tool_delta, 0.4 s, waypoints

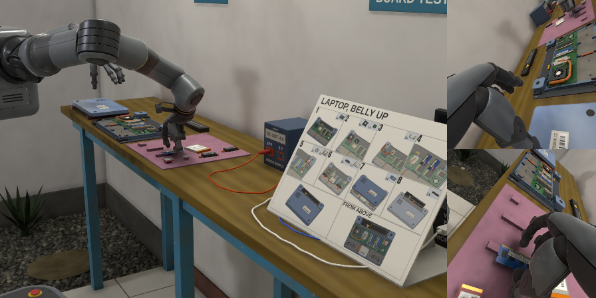R -154 473 1654, 0 100 0, -38 0 92, 20, tips 17 22 107, 26 71 109, 6 44 75, -13 40 66. L -469 367 2239, 24 97 -11, -87 26 42, 96, tips 17 13 122, 29 -106 123, 6 -107 125, -18 -107 121. Base. Camera 490, 0 27 96, 100 0 0

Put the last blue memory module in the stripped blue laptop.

R500499507500500500499t500500500i500501500m500500500r500500500 L500500500500500500500 B500500500
